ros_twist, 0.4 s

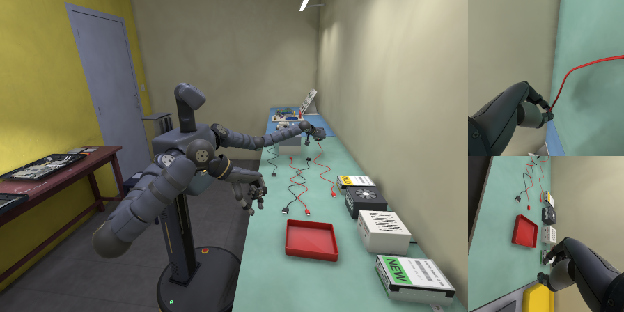R 460 -330 244, 47 -23 -85, 44 90 -1, 11, tips 15 29 124, 15 65 125, 6 43 75, -10 41 66, -21 39 60. L 578 754 103, -12 77 -62, -99 -16 0, 0, tips 15 -38 125, 17 -54 126, 6 -44 67, -10 -42 59, -21 -40 54. Base. Camera 631 -863 627, -36 86 -37, 93 37 -6

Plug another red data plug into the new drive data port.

right_twist: {linear: {x: 0.000, y: 0.000, z: 0.000}, angular: {x: 0.00, y: 0.00, z: 0.00}}
right_gripper: {position: 0.010}
right_thumb: {thumb_x: 0.000, thumb_y: 0.000, thumb_z: 0.000}
right_index: {index_x: 0.000, index_y: 0.000, index_z: 0.000}
right_middle: {middle_x: 0.000, middle_y: 0.000, middle_z: 0.000}
right_ring: {ring_x: 0.000, ring_y: 0.000, ring_z: 0.000}
right_little: {little_x: 0.000, little_y: 0.000, little_z: 0.000}
left_twist: {linear: {x: -0.047, y: -0.097, z: 0.161}, angular: {x: -0.12, y: 0.00, z: -0.29}}
left_gripper: {position: 0.000}
left_thumb: {thumb_x: 0.000, thumb_y: -0.005, thumb_z: -0.002}
left_index: {index_x: 0.000, index_y: 0.005, index_z: -0.002}
left_middle: {middle_x: 0.000, middle_y: 0.000, middle_z: 0.000}
left_ring: {ring_x: 0.000, ring_y: 0.000, ring_z: 0.000}
left_little: {little_x: 0.000, little_y: 0.000, little_z: 0.000}
cmd_vel: {linear: {x: 0.000, y: 0.000}, angular: {z: 0.000}}
